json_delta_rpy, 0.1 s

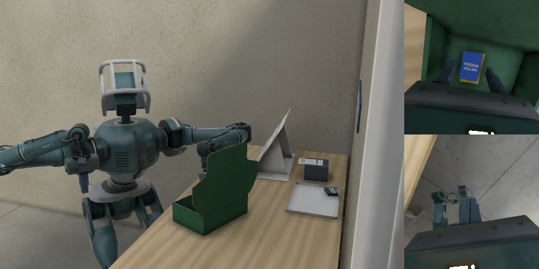R 301 -271 169, 1 0 -100, 0 -100 0, 0. L 442 211 63, 31 7 -95, 24 -97 0, 68. Base. Camera 1664 -602 768, -82 50 -28, 52 85 -1

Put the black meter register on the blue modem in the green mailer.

{"right": {"grip": 0.05}, "left": {"position": {"x": -4.1, "y": 5.4, "z": 19.3}, "rotation": {"roll": 0.5, "pitch": 0.3, "yaw": 1.0}, "grip": 0.72}}
